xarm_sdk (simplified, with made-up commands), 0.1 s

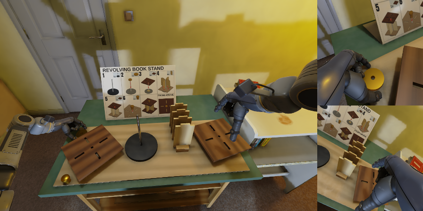R 406 -229 285, 0 17 -99, 100 1 0, 72, tips 15 -12 123, 15 105 124, 6 44 74, -10 40 67, -22 39 60. L 616 367 22, -9 -50 -86, -99 17 0, 43, tips 15 -7 125, 15 -86 126, 6 -44 74, -10 -40 66, -21 -39 59. Base. Camera 118 -6 606, 76 -5 -64, -7 -100 0
right.set_servo_cartesian([406.3, -229.1, 285.3, -179.9, -9.8, 90.5])
right.set_gripper_position(637)
right.move_thumb(15.1, -12.3, 123.0)
right.move_index(15.2, 105.4, 123.7)
right.move_middle(5.9, 43.7, 74.2)
right.move_ring(-10.4, 39.8, 66.6)
right.move_little(-21.5, 38.7, 59.9)
left.set_servo_cartesian([616.3, 366.8, 22.4, 179.8, -30.2, -99.7])
left.set_gripper_position(377)
left.move_thumb(14.9, -7.2, 124.5)
left.move_index(15.3, -86.1, 125.9)
left.move_middle(6.5, -43.6, 74.1)
left.move_ring(-9.7, -40.3, 65.8)
left.move_little(-21.0, -39.2, 59.3)
base.move(0.0, 0.0, 0.0)

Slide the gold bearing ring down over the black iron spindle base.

right.set_servo_cartesian([406.3, -229.2, 285.1, -179.9, -9.9, 90.5])
right.set_gripper_position(635)
right.move_thumb(14.9, -12.0, 123.1)
right.move_index(15.0, 105.7, 124.2)
right.move_middle(6.2, 43.9, 74.4)
right.move_ring(-10.4, 39.7, 66.8)
right.move_little(-21.2, 38.7, 59.7)
left.set_servo_cartesian([616.3, 366.8, 21.8, 179.8, -30.2, -99.7])
left.set_gripper_position(308)
left.move_thumb(15.3, -13.6, 124.5)
left.move_index(15.4, -82.1, 125.9)
left.move_middle(6.5, -43.6, 74.2)
left.move_ring(-9.8, -40.4, 65.6)
left.move_little(-20.7, -39.1, 59.3)
base.move(0.0, -0.1, 0.0)
